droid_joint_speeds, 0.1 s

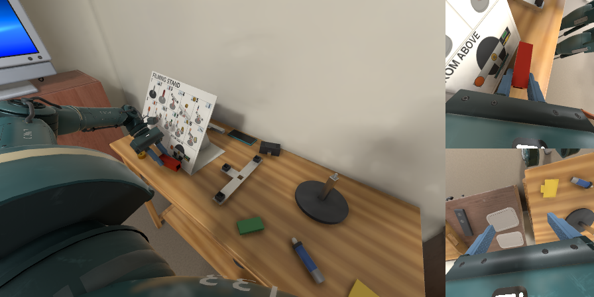R joints 95 67 -69 120 -75 111 -123, 358 -284 253, 0 0 -100, 0 100 0, 110. L joints 64 86 -93 62 -36 84 -121, 338 533 37, 9 -69 -72, -99 -14 1, 29. Torso joints 356. Base. Head 39 39. Camera 96 53 494, 60 48 -63, 62 -78 0

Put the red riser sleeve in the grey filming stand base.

[-0.01, 0.05, 0.01, 0.00, 0.00, 0.01, -0.05, 0.00, 0.29, 0.57, 0.35, 1.31, -0.75, -0.36, 0.72, 1.00, 0.000, 0.000, 0.000, 0.00, 0.00, 0.00]
